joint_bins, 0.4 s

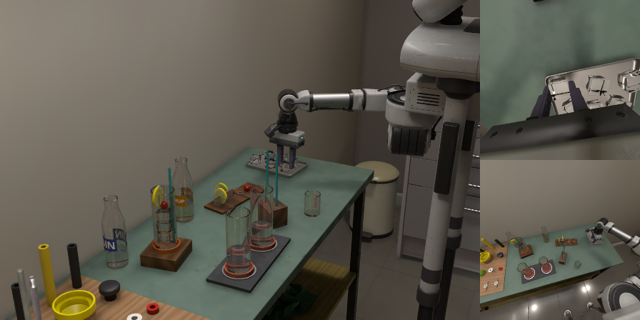R joints 78 87 -91 107 -93 89 -55, 683 -201 892, 0 1 -100, 99 -12 0, 33. Torso joints 656. Base. Camera -78 1536 1701, 44 -81 -39, -88 -47 -1

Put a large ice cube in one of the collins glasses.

118 145 149 134 150 143 146 53 123 128 128 128
